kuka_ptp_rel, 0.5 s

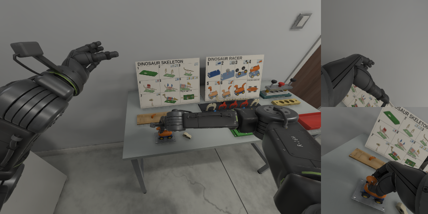R joints 74 42 -94 115 36 -70 99, 509 -88 65, 1 24 -97, 98 -17 -3, 6, tips 13 28 104, 19 46 105, 5 47 105, -9 36 47, -18 35 43. L joints 57 35 -34 139 17 -74 141, 491 63 469, 52 -85 11, -85 -52 2, 81, tips 13 10 103, 18 -89 104, 3 -89 105, -11 -90 102, -24 -88 86. Torso joints 700. Base. Camera 133 -15 576, 72 -14 -68, -18 -98 0

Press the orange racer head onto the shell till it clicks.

R: PTP_REL {A1 0.90, A2 0.37, A3 0.75, A4 1.11, A5 1.19, A6 -1.11, A7 -0.34}
R: GRIP(0.0)
L: PTP_REL {A1 0.07, A2 0.02, A3 0.05, A4 0.32, A5 0.02, A6 -0.28, A7 0.07}
